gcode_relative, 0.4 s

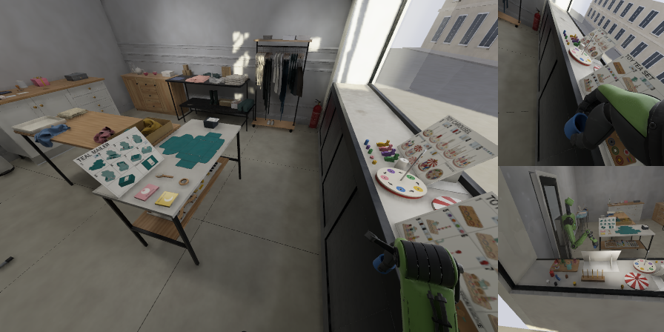R 458 -285 139, 0 0 -100, 81 -58 0, 34, tips 15 21 124, 24 70 125, 6 70 125, -11 43 56. Base. Camera 133 30 672, 73 26 -64, 34 -94 0

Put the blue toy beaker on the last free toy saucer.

G91 G1 X-0.9 Y-0.7 Z0.2 A-0.2 B0.1 C-0.1 S19.5
M100 (base) -0.5 0.0 -9.3
